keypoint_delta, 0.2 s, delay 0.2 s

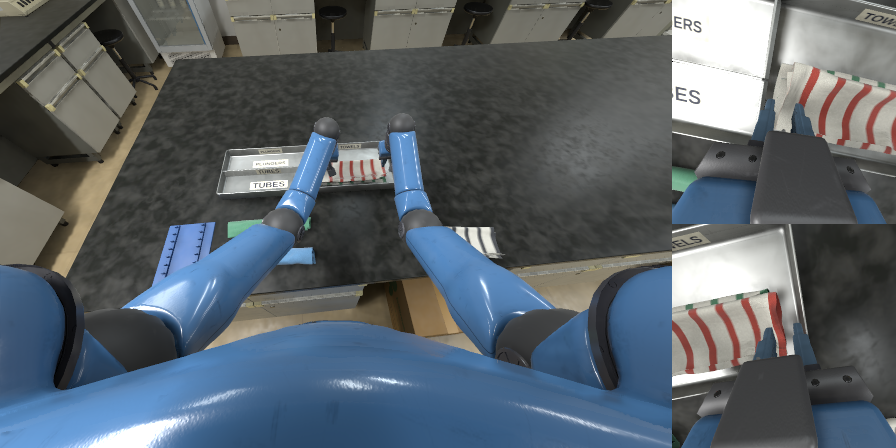R 204 640 651, 5 94 33, 100 -8 6, 27. L -52 639 630, -11 94 32, 99 8 11, 27. Base. Head 0 60. Camera 1489, 0 87 50, 100 0 0

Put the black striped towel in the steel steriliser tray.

R554474463478494508487499511 L510473471521495510511501511 B500500500
